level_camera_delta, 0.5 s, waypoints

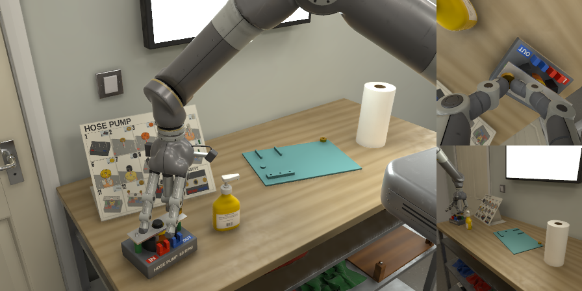R -108 580 825, 0 100 -1, -26 -1 -97, 0, tips 0 -13 176, 30 121 161, 0 11 179, -30 120 161. Base. Camera 1535, -1 46 89, 100 1 0

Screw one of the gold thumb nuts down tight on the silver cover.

R499501502500616500499t500512495i500488509m500478489r500485510 B500500500
